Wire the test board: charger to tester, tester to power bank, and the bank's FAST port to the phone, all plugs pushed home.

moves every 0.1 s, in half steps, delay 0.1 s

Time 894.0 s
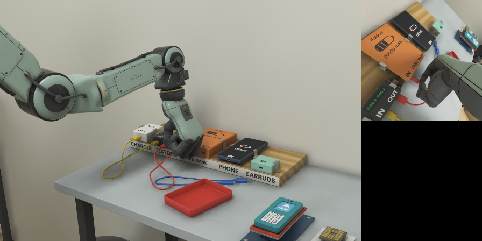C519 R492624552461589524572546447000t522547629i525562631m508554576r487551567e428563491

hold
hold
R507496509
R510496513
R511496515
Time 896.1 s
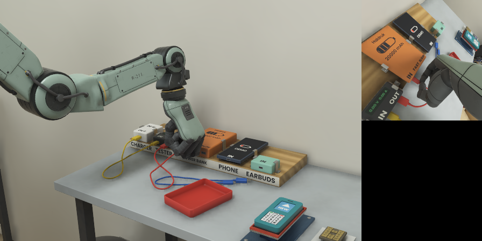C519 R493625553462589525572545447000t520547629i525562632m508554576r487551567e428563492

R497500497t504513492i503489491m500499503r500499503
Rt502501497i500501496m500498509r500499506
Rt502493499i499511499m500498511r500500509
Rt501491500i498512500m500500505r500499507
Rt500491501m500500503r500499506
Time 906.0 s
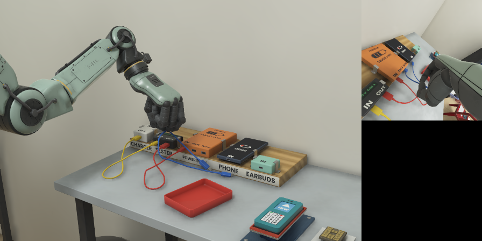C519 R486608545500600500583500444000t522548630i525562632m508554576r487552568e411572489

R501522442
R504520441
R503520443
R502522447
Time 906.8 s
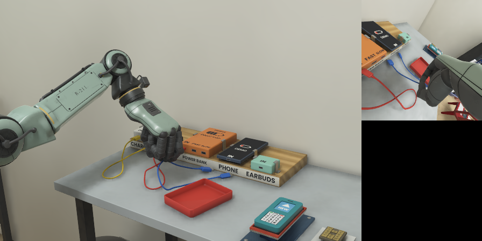C519 R484619521500600501581501441000t522548630i525562632m508554576r487552568e403580471

R472540474498514499500
R473536481500514500500
R478532485500512500500
R481530488499510502500
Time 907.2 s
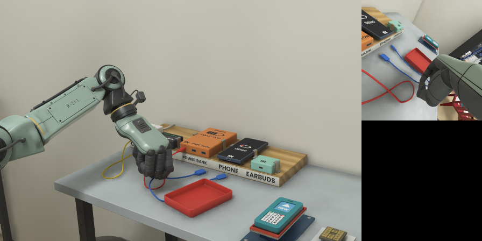C519 R479628517500600500574500433000t522548630i525562632m508554576r487552568e399582468

R488526493499506502500
R491522494500504500500
R495518496
R498512499
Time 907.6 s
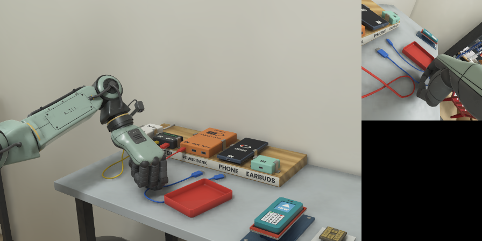C519 R476633515500600500572500430000t522548630i525562632m508554576r487552568e398583466

R500506500
hold
hold
hold
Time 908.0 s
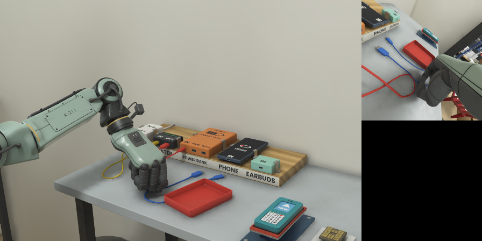C519 R476633515500600500572500430000t522548630i525562632m508554576r487552568e398583466

Rt503518488i504483487
Rt502510492i502491492m500499503r500499503
Rt501498497i500504497m500499505r500499506
Rt501491499i499511499m500500508r500496509
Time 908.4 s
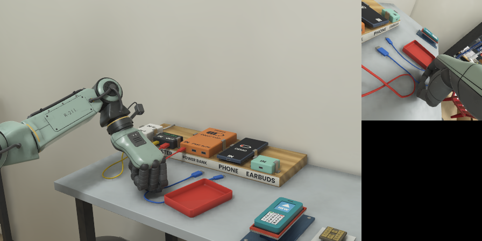C519 R476633515500600500572500430000t522547628i525563630m508553578r487551571e398583466

Rt500490501i498512501m500500506r500497508
Rr500499506
Rt500498501i500503501m499500503
Rm499500505
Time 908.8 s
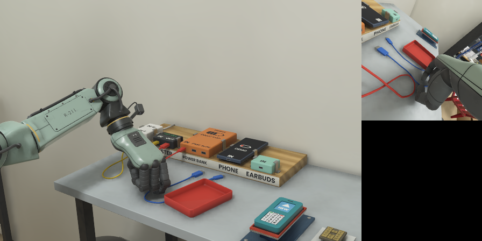C519 R476633515500600500572500430007t522538629i524575631m508553585r487548579e398583466

Ri500499500m500500503
Rm500500502
R500496500m500500502
R500486500
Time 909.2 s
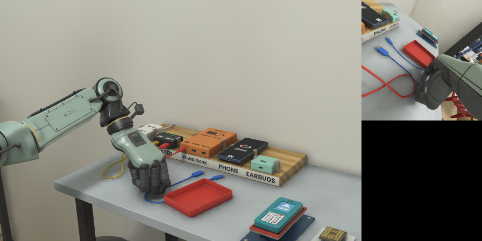C519 R476633515500600500572500430006t523539629i524574631m508553589r487549580e398583466

R502472501m500500501
R507456505
R516452513500502500500
R536462529500504500500
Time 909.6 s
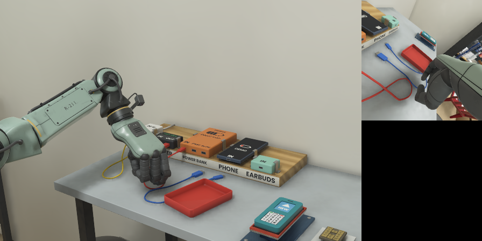C519 R478625517500600501571500430005t523539629i524574631m508553590r487549580e400582469

R551476540499506502500
R556488544499506502500
R553496540500506500500
R547498538501506498500
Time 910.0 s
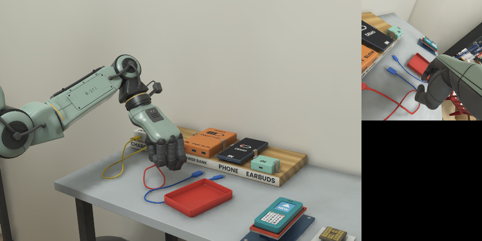C519 R490622526499600500568501427005t523539629i524574631m508553590r487549580e410576480

R542500534501504498500
R538504530501504498500
R535508527
R528512522500502500500
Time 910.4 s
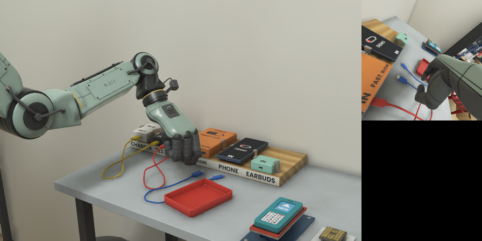C519 R498623533500600500566500425005t523539629i524574631m508553590r487549580e418569488

R518518514500502500500
R510520508
R505518504
R502514501
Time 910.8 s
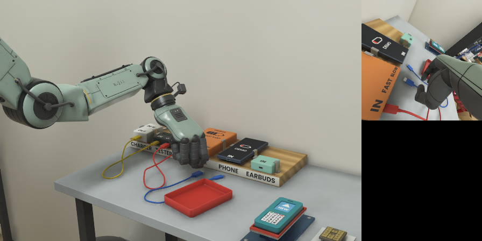C519 R501627535500600500565500424005t523539629i524574631m508553590r487549580e421567491

R500510500
hold
hold
R502510501500498500500
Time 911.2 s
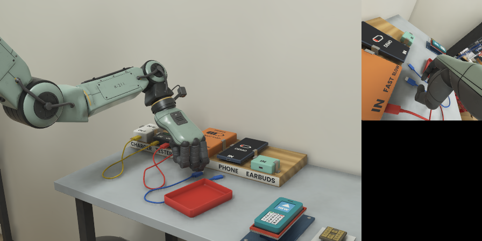C519 R501628535500600500565500424005t523539629i524574631m508553590r487549580e421567491

R504518500500496500500
R504520500501496498500
R500518500
R500516500500498500500
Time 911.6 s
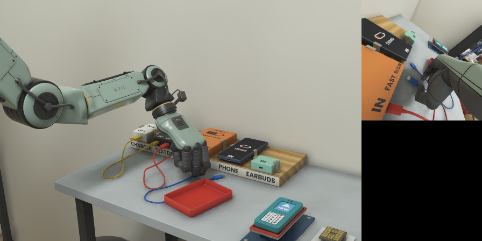C519 R502632535500600500567500426005t523539629i524574631m508553590r487549580e421567491

R500512500
R500508500
R500506500
hold
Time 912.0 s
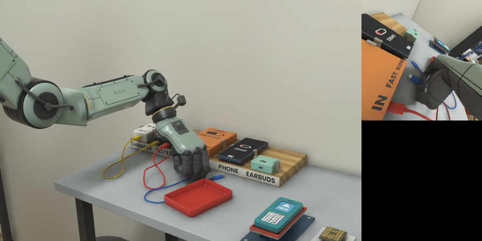C519 R502634535500600500567500426005t523539629i524574631m508553590r487549580e421567491

hold
hold
Rt500503500i501496500
Rt500505500i501495500
Ri501495500
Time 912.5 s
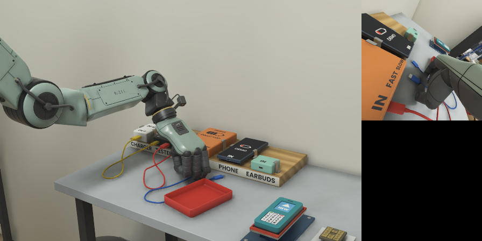C519 R502635535500600500567500426001t523541629i524571631m508553590r487549580e421567491

Rt499504500i500495500
Ri500495500
Rt500503500i500495500
Rt500504500i500496500
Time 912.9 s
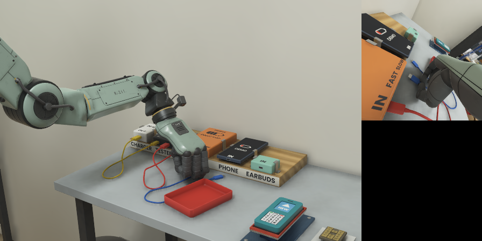C519 R502634535500600500567500426000t522545629i525565631m508552590r487549580e421567491

Rt500505499
R500496500t500500499i500498499
R500492500t501504497i501495497m500500498r500500499
R500486500i501494496m500500497r500500497
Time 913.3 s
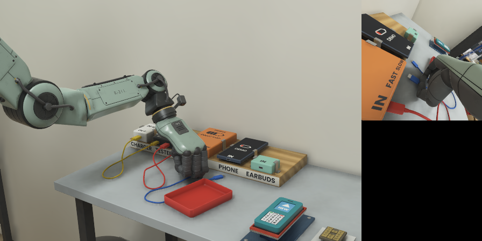C519 R502634535500600500567500426000t522547629i525563631m508552589r487549580e421567491

R500480500t501505497i501494497m500500496r500500496
R500478500t501506497m500500496
R500480500i501493497r500501497
R500488500t501507496i501493496m500500498
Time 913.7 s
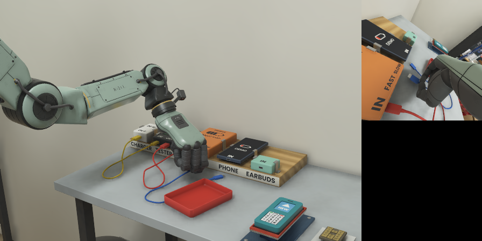C519 R502629535500600500567500426000t522547629i525563631m508553584r487549575e421567491

Rt501508496m500500498r500501498
Rt501509496i502492495
Rr500500499
Rt501510495i502491494m500500499r500500499
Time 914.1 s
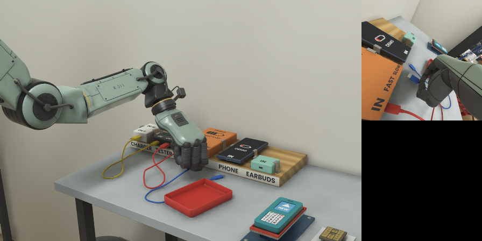C519 R502629535500600500567500426000t523547629i526563631m508553582r487550573e421567491

R497490501502498501500i501490494m500500499
R492476503503494503500t501511494i501489493m500500499r500500499
R482472508503488508500m500500499r500500499
R471478514506482511500t501512493i501488492m500500499r500500499
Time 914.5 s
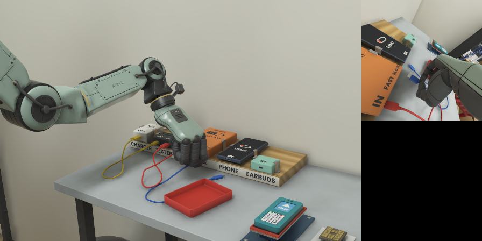C519 R500625536497600502571503429000t523547629i530562631m508553581r487550572e419568489

R469488518506480513500i497490494m500500499
R475494520506482513500t500509495i496493495
R487502521504486510500t501506497i497496497m500500501r500500501
R503506520t501505498m500500502r500500502
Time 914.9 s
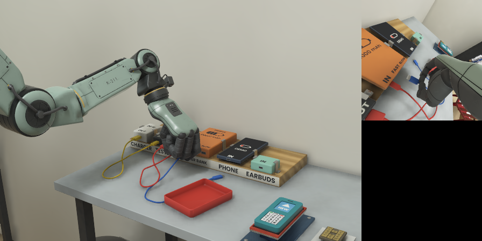C519 R494623540488599505579512440000t520547629i525562631m508553581r487550572e418570488

R510504519
R511502515m500500503r500499502
R507500509r500499502
R503500503
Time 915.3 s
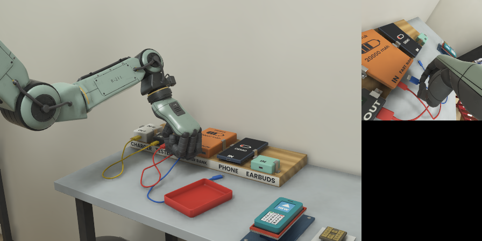C519 R496624544487599505579513440000t520547629i526562631m508553584r487549575e420567491

Rm500500501
hold
hold
R498500499498506499500
R498500499494510498500
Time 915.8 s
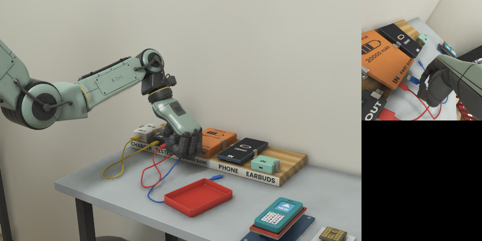C519 R496624544488599505578512439000t520547629i526562631m508552585r487549575e420567491

R498498499493512497500
R498498499493512497500
R498500499494510500500
R499500502496508500500
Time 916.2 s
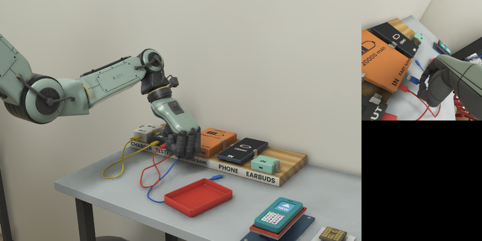C519 R495624543490599500573508432000t520547629i526562631m508553585r487549575e421565495

R501500503
R503500503
hold
hold
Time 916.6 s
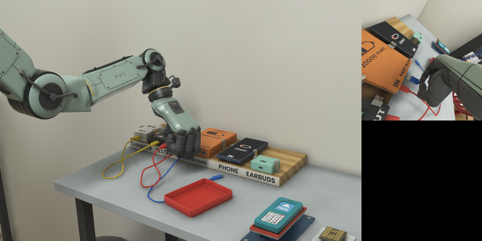C519 R496624544490599500571507430000t520547629i526562631m508553585r487549575e422563496

hold
R503500503499502497500
R506500507498502495500
R505500509
R504500506499500497500
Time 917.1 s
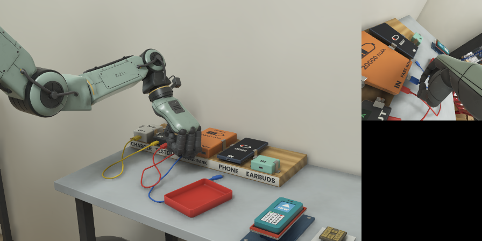C519 R497624545492600499571505430000t520547629i526562631m508553585r487549575e423562497

R504500506
R504500506500500500500
R505498509
R506496511
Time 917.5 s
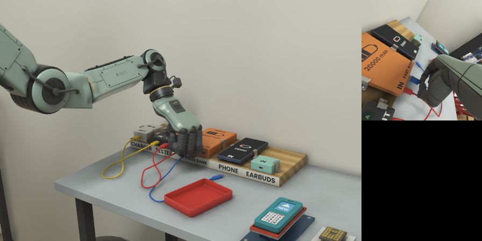C519 R497624546492600498571504430000t520547629i526563631m508553585r487549575e423561499

R506496511
R507498509t504505497
R507498509t504506496i501494496m500500499
Ri501493496r500500499
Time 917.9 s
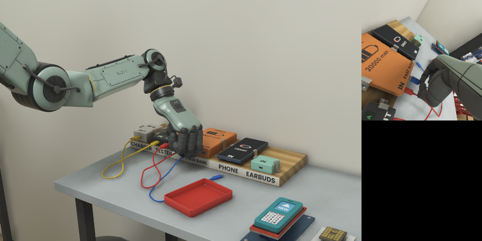C519 R498624546492600498571504429000t520547629i525563631m508553585r487549575e424560499

Rt503507496
hold
Rt504509495i502492495m500500499r500501499
hold
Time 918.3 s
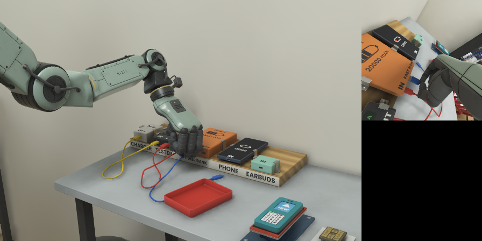C519 R498624546492600498571504429000t519547629i525563631m508553584r487549574e424560499

R505498509t504510495i502490495m500500498r500501499
R501498503
R499500497t504511494i500489494m500500498r500500498
R500502500
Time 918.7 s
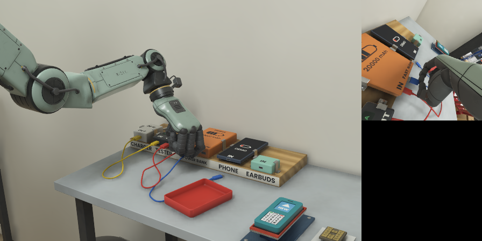C519 R497624546493600499571504430000t520547630i529561631m508553582r487550573e423562498

R499504497
R501502498t504512493i500489493
R502500501t504509495i500492495
R502500505t503506497i499495497
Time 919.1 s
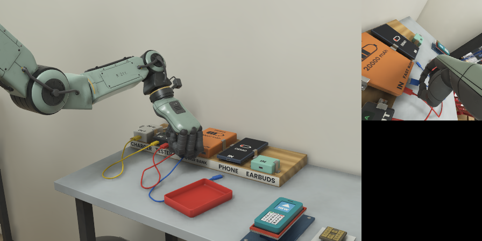C519 R498624546493600498571504430000t519547630i527562631m508553581r487550572e423561498

R503500508t503505497m500500502r500500502
R505500509
R505498509m500500503r500499503
R505496509
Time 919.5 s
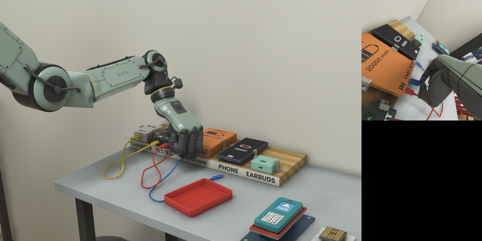C519 R498625546492600498571504430000t518547629i525562631m508552583r487549574e424560499

R505498509
hold
hold
hold
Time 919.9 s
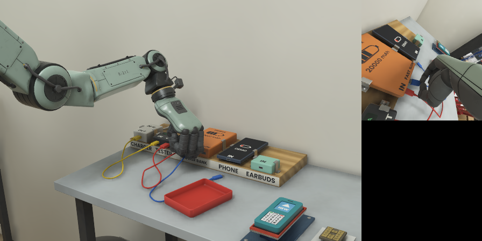C519 R498625546492600498571504430000t518547629i525562631m508552584r487549575e424560499

R501498503
R498500495t505507497i501493496
R496502494t504506497i501495497
hold
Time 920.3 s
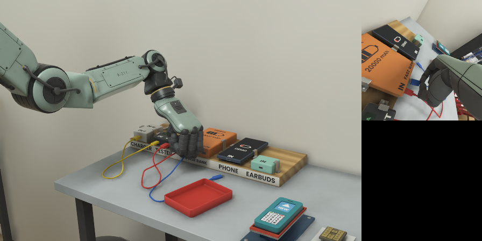C519 R498625546493600499571504430000t519547630i525562631m508552584r487549575e423561498

hold
R502500501
R505500504
R506500507
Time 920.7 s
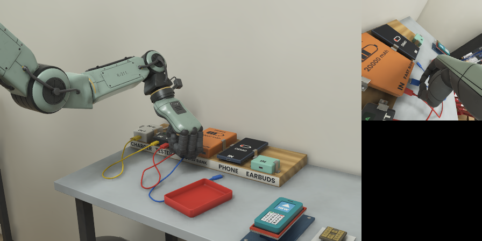C519 R498625546493600498571504430000t519547630i525562631m508552584r487549575e424561499

R503498508
R504496510
R504498510
R504498510
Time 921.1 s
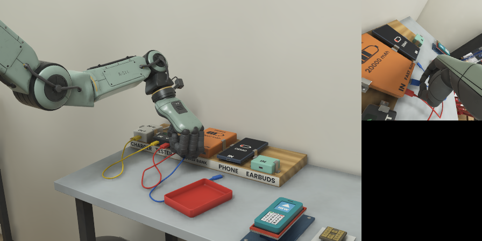C519 R499625546492600498571504429000t518548630i525563631m508552584r487549575e424560499

R504498510
hold
hold
R501498503t505506497i501493496
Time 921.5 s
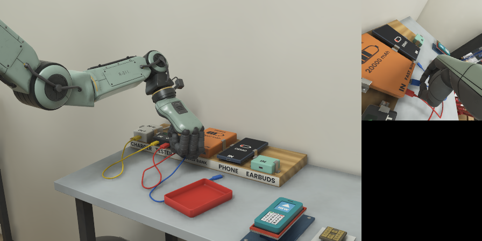C519 R499625546492600498571504429000t518548629i525563632m508552584r487549575e425560500

R498500495
R498500495
R498498495t504505497i501495497
R501498498
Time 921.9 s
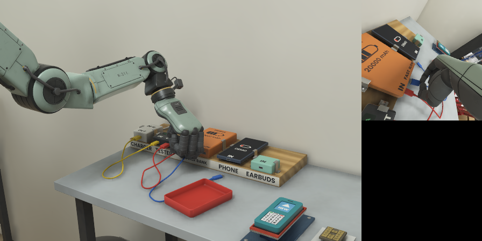C519 R498625546493600499571504430000t518547630i525562631m508552584r487549575e424561498

R502500501
R503500503
R504500506
R507498509
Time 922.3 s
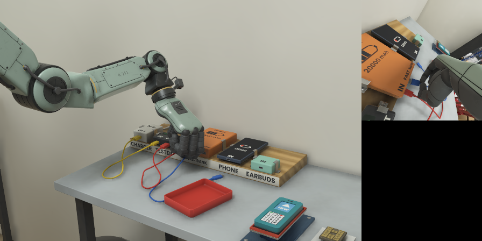C519 R499625546492600498571504430000t518547629i525562631m508552584r487549575e424561499

R506496511
R506496513t505507496i501493496
R506496513
hold
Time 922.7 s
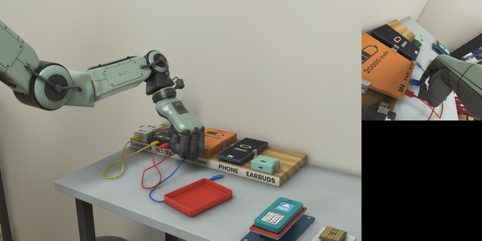C519 R499625546492600498571504429000t518547629i525563631m508552584r487549575e425560499

Rt506508496i502492495m500500499r500501499
hold
Rt506510495i502491494r500501498
hold
Rt506510494i502489493m500500498
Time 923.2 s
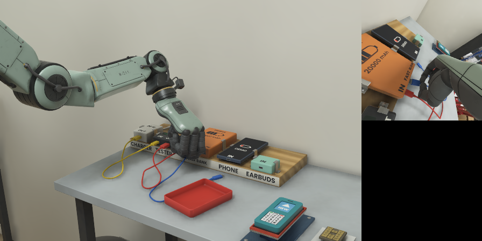C519 R499625546492600498571504429000t518548629i526563632m508552583r487550573e425560499

R506496511
R501498503t506511494r500500499
R498500495t507512493i503488492
R498502495
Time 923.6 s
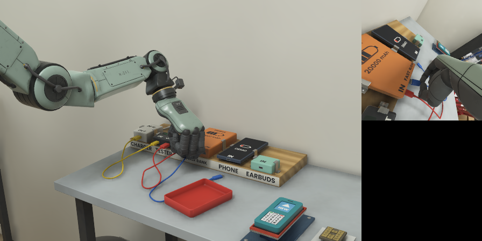C519 R499625546493600499571504430000t518548629i525563631m508552581r487550572e424561498

R499502497t506513492i503487491m500501499r500500499
R500500500
R501500503t506514492i503486491m500500498r500500499
R504500506
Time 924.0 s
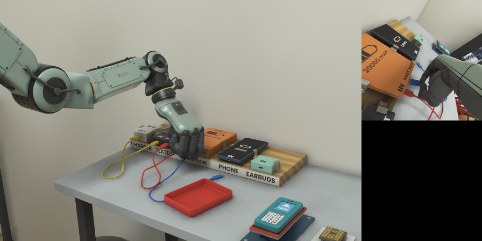C519 R499625545493600498571504430000t518548629i525562631m508553580r487550571e424561498

R506500507t506515491i503485490m500500498r500501499
R506498507t506516490r500501498
R505496509i503484489
R504496510t507517490m500500499
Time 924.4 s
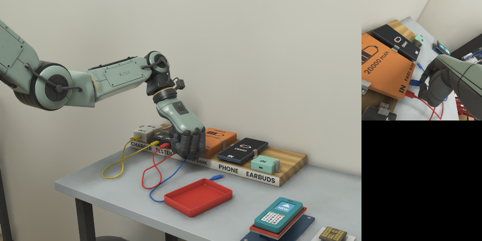C519 R500625546492600498571504429000t518548629i526563631m508553578r487551570e425560499

R504498512t507518489i503483488
hold
R504496510t507518488i504482487m500501499r500500499
hold
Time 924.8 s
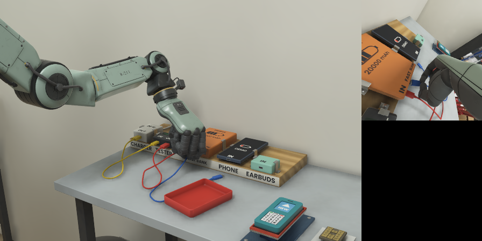C519 R500625546492600498571504429000t518548629i525563632m508553578r487551569e425559500

hold
R501498503
R498500495
R494500493499506502500
